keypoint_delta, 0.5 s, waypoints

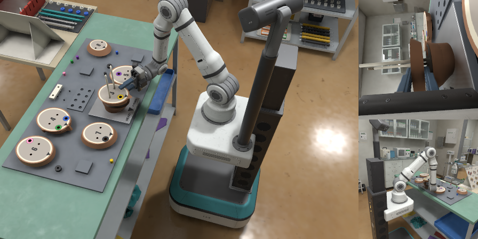R -229 1185 1079, -73 4 -68, 2 100 3, 25. Base. Camera 1293, 2 79 61, 100 -3 0

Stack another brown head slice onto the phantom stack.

R502499502500485501500516501 B500500500
